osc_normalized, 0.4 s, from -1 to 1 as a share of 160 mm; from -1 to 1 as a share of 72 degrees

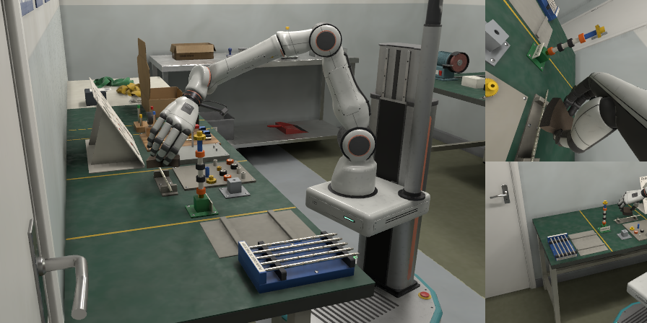R 643 -261 103, 48 -22 -85, 56 82 10, 44, tips 21 32 177, 30 98 178, 5 97 178, -18 90 173, -39 93 155. Base. Camera 1304 1077 600, -55 -77 -33, -81 58 0

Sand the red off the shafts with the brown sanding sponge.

[0.526, -0.202, -0.010, -0.037, 0.022, 0.117, 0.57, 0.000, 0.000, 0.000, 0.000, 0.000, 0.000, 0.000, 0.000, 0.000, 0.000, 0.000, 0.000, 0.000, 0.000, 0.000, 0.000, 0.000, 0.000]
